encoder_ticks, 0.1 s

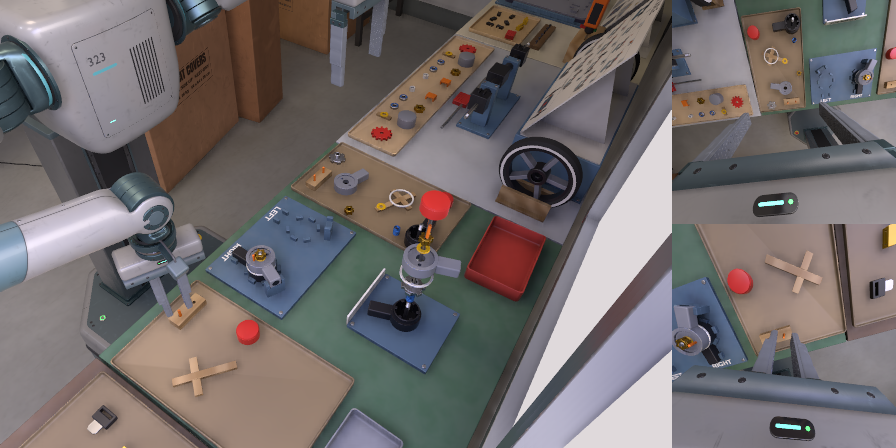R joints 99 53 -105 132 -92 80 -76, 452 -246 869, 0 0 -100, -44 -90 0, 25. L joints 128 48 -100 112 119 -98 63, 498 256 1134, 0 0 -100, 0 -100 0, 128. Torso joints 635. Base. Camera 941 -518 1642, -35 58 -74, 83 55 4
3174,2656,851,3554,1006,2962,1185,25,3499,2599,906,3318,3407,937,2765,128,635,0,0,2048

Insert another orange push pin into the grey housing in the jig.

3166,2656,847,3557,991,2959,1182,25,3499,2599,906,3319,3407,937,2765,128,635,0,0,2048
